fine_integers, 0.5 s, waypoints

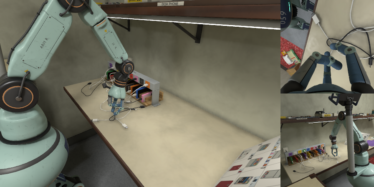R 331 -8 58, -32 4 -95, 94 -10 -32, 27, tips 0 29 103, 15 8 146, -15 9 147. Base. Camera 7 -655 536, 55 70 -46, 79 -62 1
33068,-810,5753,-21396,-19182,3100,2676,0,2887,10258,1521,843,14638,-1548,896,14697,0,0,0

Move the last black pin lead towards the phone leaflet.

33063,-896,4835,-21184,-19155,3371,2684,0,2958,10252,1496,869,14709,-1517,886,14685,-6,13,0
